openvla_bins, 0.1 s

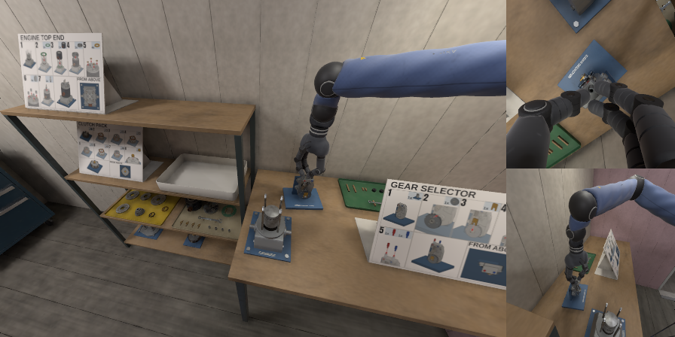R 227 17 707, -1 79 62, -58 -51 64, 0, tips 0 -12 176, 15 14 178, -15 7 176. Base. Camera 1452, 0 -79 -62

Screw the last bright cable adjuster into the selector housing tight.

127 126 127 128 108 112 21 128 126 128 128 128 128 128 130 128 128 128 128
